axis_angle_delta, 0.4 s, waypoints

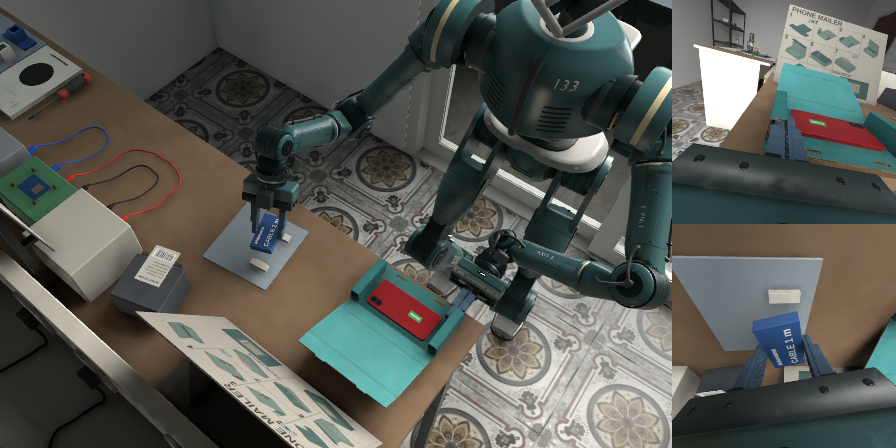R 570 -328 77, 39 15 -91, -37 93 -1, 48. L 467 93 22, 100 0 -6, 0 -100 1, 2. Base. Camera 1058 285 1193, -44 -37 -82, -63 78 -2

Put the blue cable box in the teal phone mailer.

right position: -2.3 13.5 0.2; rotation: -0.01 0.01 1.00 27.9; gripper: 4.3
left position: -0.1 0.0 -0.3; rotation: 0.04 0.99 -0.11 0.9; gripper: 0.0
